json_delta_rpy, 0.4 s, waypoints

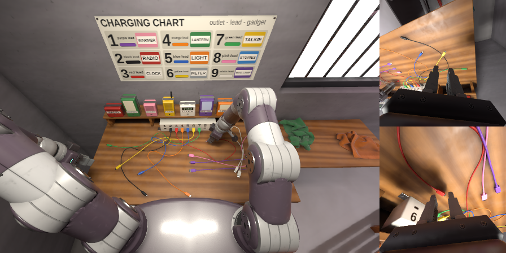R 515 -124 869, 13 27 -95, -90 44 0, 29. L 301 419 1028, 24 -20 -95, 48 87 -6, 23. Base. Head 0 52. Camera 17 1 1619, 61 0 -79, 0 -100 0

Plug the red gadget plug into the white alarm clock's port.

{"right": {"position": {"x": 9.4, "y": 0.5, "z": 3.0}, "rotation": {"roll": 0.3, "pitch": 0.2, "yaw": 24.2}}, "left": {"position": {"x": 0.2, "y": 0.0, "z": -0.1}}, "base": {"forward": 0.2, "left": 0.0, "turn_left": 0.0}}
